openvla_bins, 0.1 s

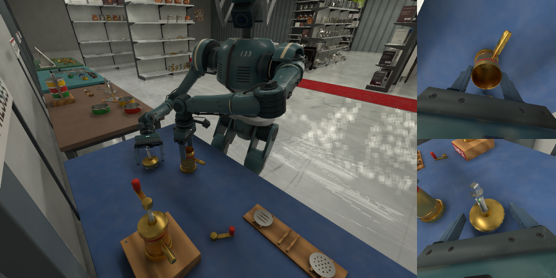R -257 94 825, 21 90 -39, -97 13 -22, 94. L -90 52 779, 1 85 52, -31 50 -81, 59. Base. Camera 545, -1 -85 -52

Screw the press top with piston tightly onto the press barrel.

128 128 128 128 128 128 142 128 128 128 129 128 128 216 128 128 128
